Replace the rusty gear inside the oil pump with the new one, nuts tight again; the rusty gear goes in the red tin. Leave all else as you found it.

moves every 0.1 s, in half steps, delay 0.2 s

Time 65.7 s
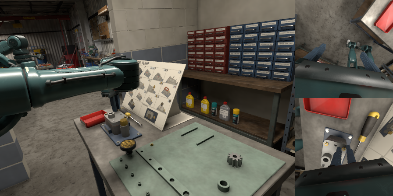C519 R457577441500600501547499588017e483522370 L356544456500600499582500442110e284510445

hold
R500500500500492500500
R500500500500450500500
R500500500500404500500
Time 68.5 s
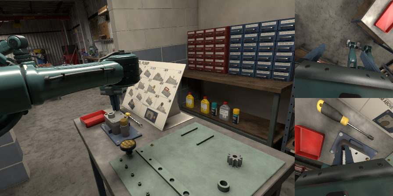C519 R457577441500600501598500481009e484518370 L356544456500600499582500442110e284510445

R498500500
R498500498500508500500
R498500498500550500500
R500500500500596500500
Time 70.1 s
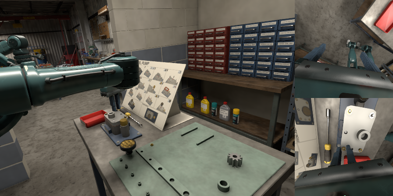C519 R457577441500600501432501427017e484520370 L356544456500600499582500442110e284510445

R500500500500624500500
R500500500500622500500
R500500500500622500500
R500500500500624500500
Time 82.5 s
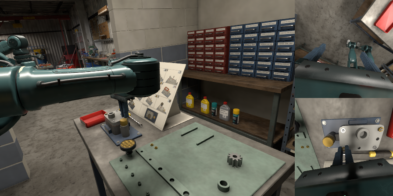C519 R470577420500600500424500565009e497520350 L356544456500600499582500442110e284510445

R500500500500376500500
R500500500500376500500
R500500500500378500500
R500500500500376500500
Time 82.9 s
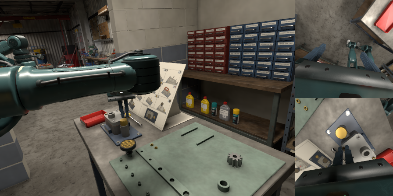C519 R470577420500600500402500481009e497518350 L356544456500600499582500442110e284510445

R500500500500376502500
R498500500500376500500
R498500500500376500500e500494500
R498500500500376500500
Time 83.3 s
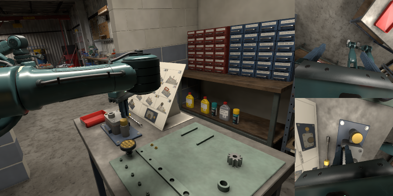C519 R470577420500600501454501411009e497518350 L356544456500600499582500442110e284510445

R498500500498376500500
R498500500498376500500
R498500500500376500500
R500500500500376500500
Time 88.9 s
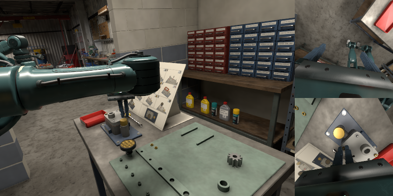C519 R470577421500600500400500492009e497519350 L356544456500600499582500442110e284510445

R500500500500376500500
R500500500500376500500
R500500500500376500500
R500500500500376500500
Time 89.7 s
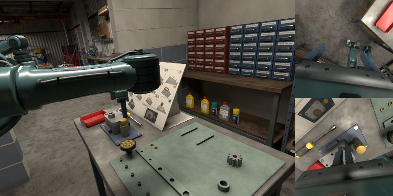C519 R470577421500600501530501405009e497518350 L356544456500600499582500442110e284510445

R500502500500376500500
R500502500500386500500
R500502500500400500500
R500502500500430500510
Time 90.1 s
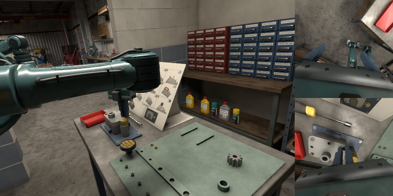C519 R470577421500600501593501464009e497517350 L356544456500600499582500442110e284510445

R500502500500466500508
hold
hold
R500498500500528500500
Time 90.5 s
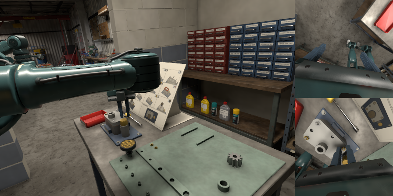C519 R470577420500600501600500504017e497517350 L356544456500600499582500442110e284510445

R500498500500574500500e500492502
R500500500500610500500
R500500500498622500500
R500500500500624500500
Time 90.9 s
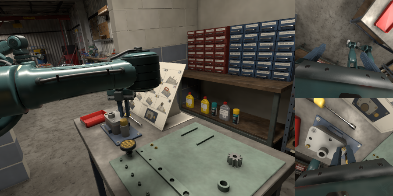C519 R470577420500600501595500470017e497517350 L356544456500600499582500442110e284510445

R500500500500624500500
R500500500500624500500
R500500500500624500500
R500500500500624500500
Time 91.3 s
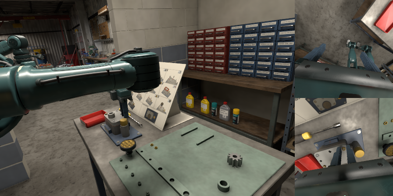C519 R470577421500600500536500407017e497517350 L356544456500600499582500442110e285510445

R500500500500624500500
R500500500500624500500
R500500500500624500500
R500500500500624500500
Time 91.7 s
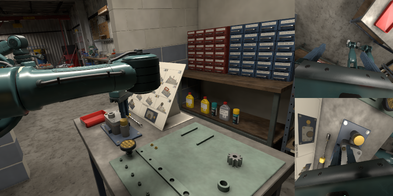C519 R470577420500600500450500414017e497518350 L356544456500600499582500442110e285510445

R500500500500624500500e500496500
R500500500500624500500
R500500500500624500500
R500502500500622500500
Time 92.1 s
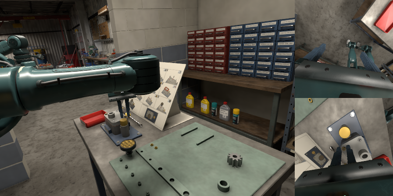C519 R470577421500600500401500486017e497519350 L356544456500600499582500442110e284510445

R500500500500624500500
R500500500500624500500
R500500500500624500500
R500500500500624500500
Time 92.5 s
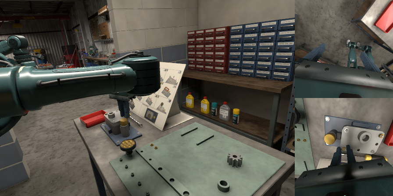C519 R470577421500600501427499568017e497519350 L356544456500600499582500442110e284510445

R500500500498622500500
R500500500498614500500
R498500500500600500500e500498500
R500500500500570500500
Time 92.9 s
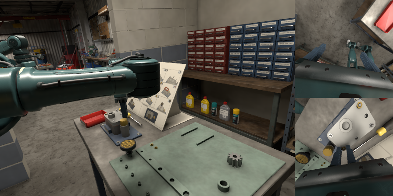C519 R470577421500600500507500600017e497520350 L356544456500600499582500442110e284510445

R500500500500534500500
R500500500
hold
hold
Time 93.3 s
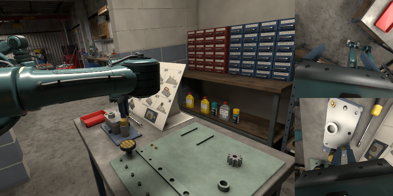C519 R470577420500600500547500588017e497520350 L356544456500600499582500442110e284510445

R500500500500498500483
hold
R500500500500500500500
hold
R500500500500474500500
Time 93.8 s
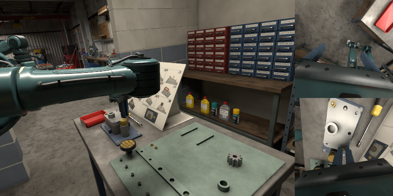C519 R470577421500600500546500589010e497520350 L356544456500600499582500442110e284510445

R500500500500426500500
R500500500500390500500
R500500500500378500500
R500500500500376500500
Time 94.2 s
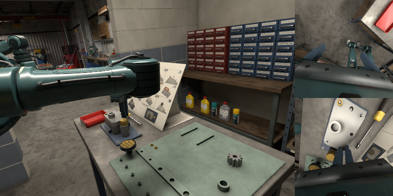C519 R470577421500600500524500597009e497520350 L356544456500600499582500442110e284510445

R500500500500376500500
R500500500500376500500e500490502
R500500500500376500500
R500500500500376500500
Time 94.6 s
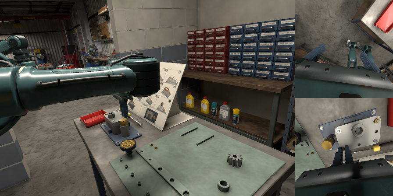C519 R470577420500600500440500580009e497520350 L356544456500600499582500442110e284510445

R500500500500376500500
R500500500500376500500
R500500500500376500500
R500500500500376500500
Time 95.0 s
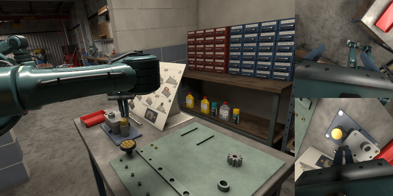C519 R470577420500600500400500503009e497519350 L356544456500600499582500442110e284510445

R500500500500378500500
R500500500500376502500e500490502
R500500500500376502500
R500500500500376500500
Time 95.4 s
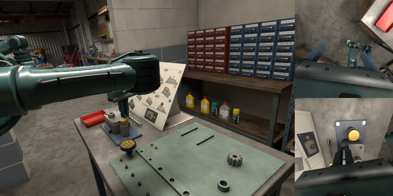C519 R470577420500600500435501424009e497518350 L356544456500600499582500442110e284510445

R500500500500376500500
R500500500500376500500
R500500500500376500500
R500500500500376500500
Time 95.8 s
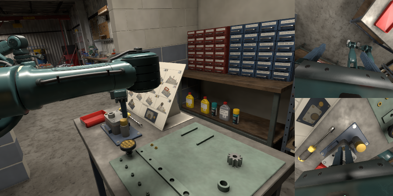C519 R470577421500600500519500402009e497517350 L356544456500600499582500442110e285510445

R500500500500376500500
R500500500500384500500e500494500
R500500500500402500500
R500500500500432500510
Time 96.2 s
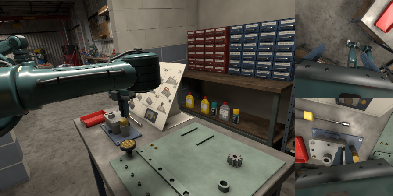C519 R470577421500600500589500454009e497517350 L356544456500600499582500442110e285510445

R500500500500466500508
hold
hold
R500498500500528500500
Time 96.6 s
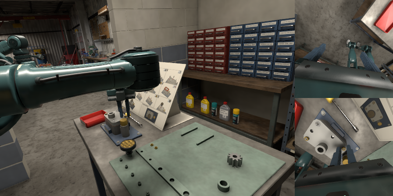C519 R470577421500600500600500504018e497517350 L356544456500600499582500442110e284510445

R500500500500574500500
R500500500500610500500
R500500500500622500500
R500500500500624500500
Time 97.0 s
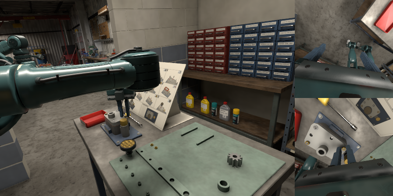C519 R470577421500600501598500481017e497517350 L356544456500600499582500442110e284510445

R500500500500624500500e500498500
R500500500500624500500
R500500500500624500500
R500502500500624500500
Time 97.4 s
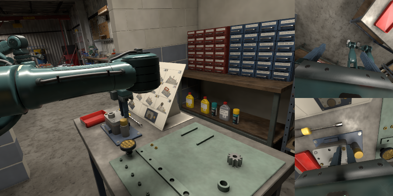C519 R470577420500600500547500412017e497517350 L356544456500600499582500442110e284510445

R500500500500624500500
R500500500500624500500
R500500500500624500500e500494502
R500500500500624500500
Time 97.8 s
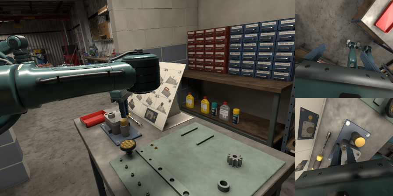C519 R470577421500600500460500408017e497518350 L356544456500600499582500442110e284509445

R500498500500624500500
R500498500500624500500
R500500500500624500500
R500500500500624500500
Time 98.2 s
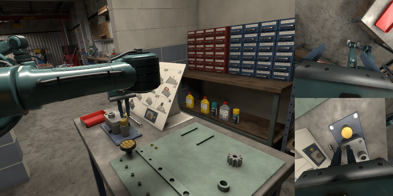C519 R470577421500600500403500474017e497518350 L356544456500600499582500442110e284510445

R500500500500624500500
R500502500500622500500
R500502500500622500500
R500500500500624500500
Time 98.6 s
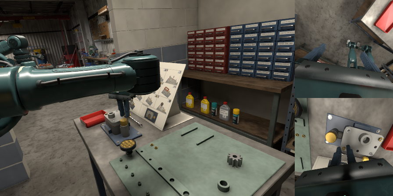C519 R470577421500600501420499560017e497519350 L356544456500600499582500442110e284510445

R500498500500624500500
R500500500498616500500
R500500500498600500500
R500500500500570500500
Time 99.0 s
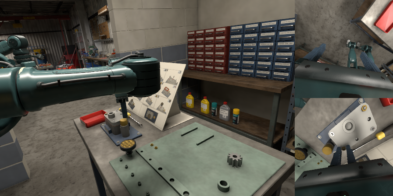C519 R470577421500600501496499600017e497520350 L356544456500600499582500442110e284510445

R500500500500534500500
hold
hold
R500500500500498500483
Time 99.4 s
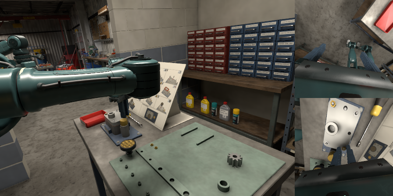C519 R470577421500600500547500588017e497521350 L356544456500600499582500442110e284510445

hold
hold
R500500500
R500500500500492500500
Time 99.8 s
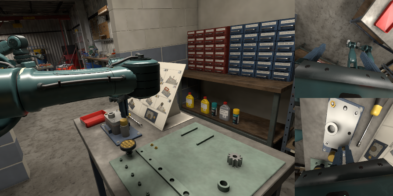C519 R470577421500600500546500589009e496521350 L356544456500600499582500442110e284510445

R500500500500450500500e500490502
R500500500500406500500
R500500500500382500500
R500500500500376500500
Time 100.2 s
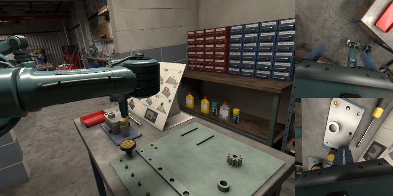C519 R470577421500600500533500594009e497520350 L356544456500600499582500442110e284510445

R500500500500376500500
R500500500500376500500
R500500500500376500500
R500500500500376500500
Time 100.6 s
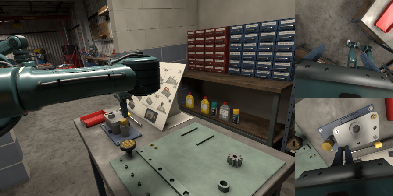C519 R470577420500600500449500586009e497519350 L356544456500600499582500442110e284510445

R500500500500378502500e500494500
R500500500500378502500
R500500500500376500500
R500500500500376500500
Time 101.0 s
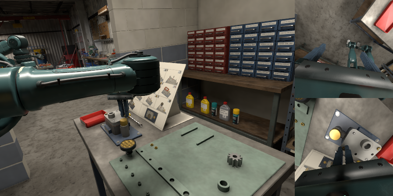C519 R470577420500600500401500514009e497519350 L356544456500600499582500442110e284510445

R500500500500376500500
R500500500500376500500
R500500500500376500500e500490502
R500502500500376500500
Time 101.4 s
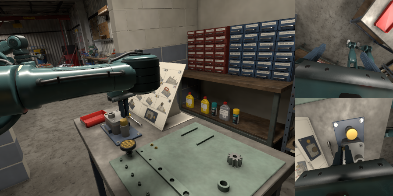C519 R470577420500600500427500432009e497518350 L356544456500600499582500442110e284510445

R500502500500376500500
R500502500500376500500
R500502500500376500500
R500502500500376500500
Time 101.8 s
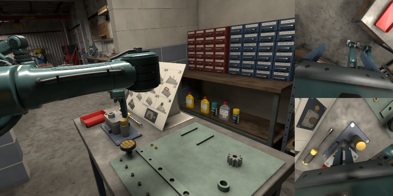C519 R470577421500600501508501400009e497517350 L356544456500600499582500442110e284510445

R500502500500376500500
R500502500500378500500
R500502500500392500500
R500502500500414500510
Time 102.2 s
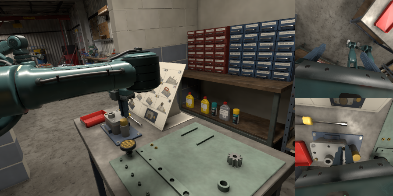C519 R470577421500600501583500444009e497517350 L356544456500600499582500442110e284510445

R500502500500448500508e500494500
hold
hold
R500500500500508500500
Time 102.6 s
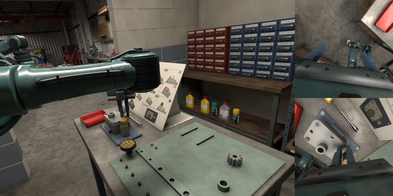C519 R470577420500600501600500503017e497517350 L356544456500600499582500442110e284510445

R500500500500550500500
R500500500500596500500
R500500500500620500500
R500500500500624500500
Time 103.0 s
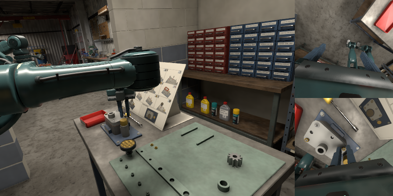C519 R470577421500600501600500490017e497517350 L356544456500600499582500442110e284510445

R500500500500624500500
R500500500500624500500e500500500
R500500500500624502500
R500500500500624502500
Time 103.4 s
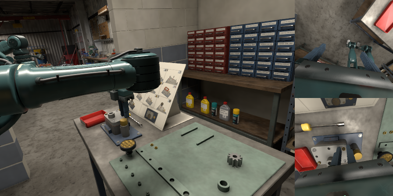C519 R470577420500600501556500417017e497518350 L356544456500600499582500442110e284509445

R500500500500624500500
R500500500500624500500
R498500500500624500500e500494502
R500500500500624500500
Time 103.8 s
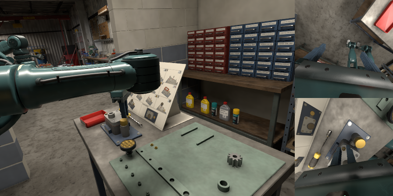C519 R470577420500600500470500405017e497518350 L356544456500600499582500442110e284510445

R500498500500622500500
R500498500500624500500
R500500500500624500500
R500500500500624500500
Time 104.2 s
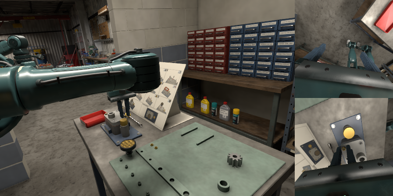C519 R470577421500600501407500464017e497518350 L356544456500600499582500442110e285510445

R500500500500624500500
R500502500500624500500
R500502500498624500500
R500500500498624500500
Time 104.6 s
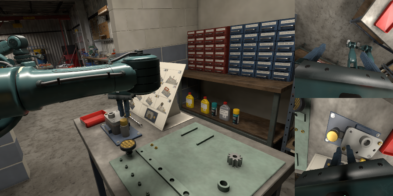C519 R470577421500600501414499550017e497519350 L356544456500600499582500442110e285510445

R500498500500624500500
R500500500500620500500
R500500500500606500500
R500500500500586500500
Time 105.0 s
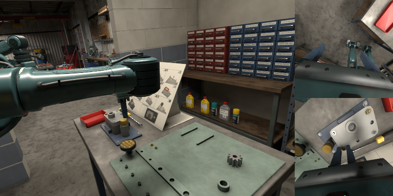C519 R470577421500600500486500599017e497520350 L356544456500600499582500442110e285510445

R500500500500552500500
R500500500500520500500
R500500500
hold
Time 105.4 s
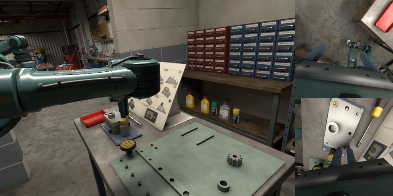C519 R470577420500600501545500589017e497521350 L356544456500600499582500442110e285510445

R500500500500500500483
hold
hold
hold
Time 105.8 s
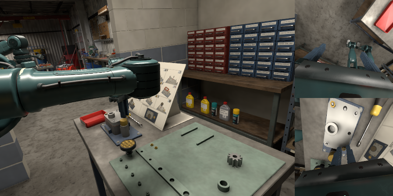C519 R470577421500600501547500588011e497521350 L356544456500600499582500442110e285510445

R500500500500490500500
R500500500500450500500e500488502
R500500500500404500500
R500500500500382500500
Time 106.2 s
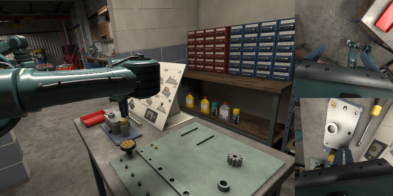C519 R470577421500600501545500589009e497521350 L356544456500600499582500442110e285510445

R500500500500378500500
R500500500500376500500
R500500500500376500500
R500500500500376500500
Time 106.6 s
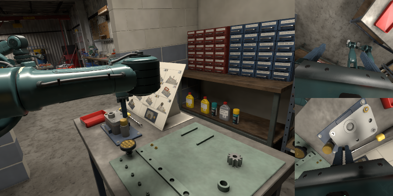C519 R470577420500600500470500595009e497519350 L356544456500600499582500442110e284510445

R500500500502376500500
R500500500502376500500
R500500500500376500500e500492500
R500500500500376500500
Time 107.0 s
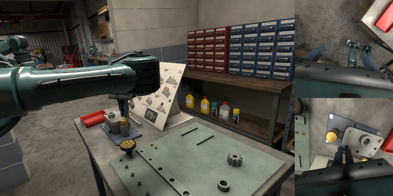C519 R470577420500600500407500536009e497519350 L356544456500600499582500442110e284510445

R500500500500376500500
R500500500500376500500
R500500500500376500500
R500500500500376500500
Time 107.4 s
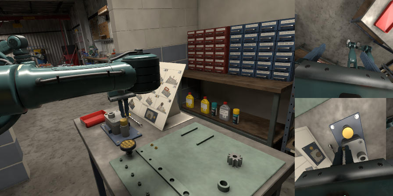C519 R470577420500600501414500450009e497518350 L356544456500600499582500442110e284509445

R500500500500376500500
R500500500500376500500
R500500500500378500500e500490502
R500500500500376500500
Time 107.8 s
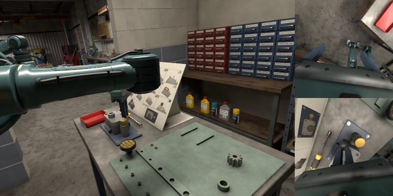C519 R470577421500600501486501401009e497518350 L356544456500600499582500442110e284510445

R500500500500378500500
R500500500500392500500
R500500500500410500500
R500500500500428500500
